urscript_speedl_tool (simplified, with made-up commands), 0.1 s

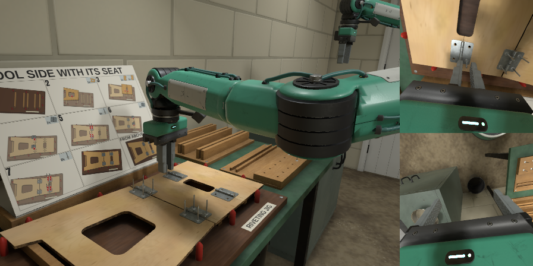R 580 18 1205, 0 100 0, -59 0 -81, 110. L -76 284 680, 0 100 0, -59 0 -81, 16. Base. Camera 338, 1 27 96, 100 -4 0

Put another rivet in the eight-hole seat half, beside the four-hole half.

right: speedl(in_tool([0.000, 0.000, 0.000, 0.00, 0.00, 0.00]), a=5)
right: rq_move(0)
left: speedl(in_tool([0.005, -0.016, -0.098, -0.01, 0.02, 0.00]), a=5)
left: rq_move(215)
set_base([0.000, 0.000, 0.00])
